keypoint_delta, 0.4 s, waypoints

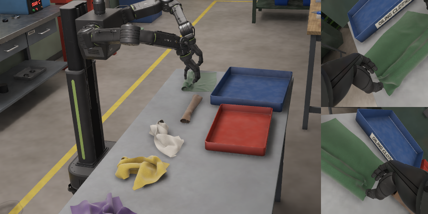R 111 876 2190, -29 96 6, 94 29 -16, 33, tips 13 17 105, 18 62 105, 3 62 106, -10 62 102, -23 64 92. L 143 876 2417, -29 96 5, -93 -30 22, 33, tips 12 -16 104, 18 -62 105, 3 -62 105, -11 -63 102, -23 -65 92. Base. Camera 1757, -2 43 90, 100 5 0

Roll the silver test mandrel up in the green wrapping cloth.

R468494514533516508551499508t500496500i500504500m500503500r500504500l500504500 L465493493528517475547501477t500503500i500496500m500497500r500497500l500497500 B500500500
